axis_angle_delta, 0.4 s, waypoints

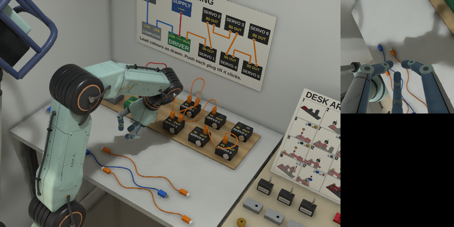R 356 51 102, -19 47 -86, 37 -78 -51, 22, tips 0 -19 146, 17 9 147, -16 10 146. Base. Camera -564 -673 1152, 66 40 -64, 56 -83 5

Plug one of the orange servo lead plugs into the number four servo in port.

position: -3.1 1.6 -4.2; rotation: 0.72 0.21 -0.66 26.0; gripper: 2.3; thumb: 0.0 0.0 0.0; index: 0.0 0.0 0.0; middle: 0.0 0.0 0.0
base: 0.0 0.0 0.0
